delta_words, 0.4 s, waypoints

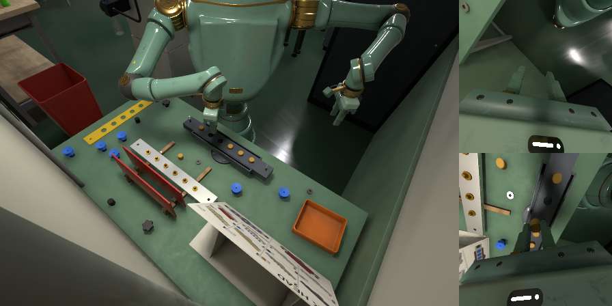R -46 653 588, -1 100 0, 15 0 99, 21. L 422 626 624, 0 100 0, 5 0 100, 42. Base. Camera 1657, 2 81 58, 100 -2 0

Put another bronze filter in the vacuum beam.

R right 25 down 54 away 8 tipnear 1 close 21 L right 0 B500500500
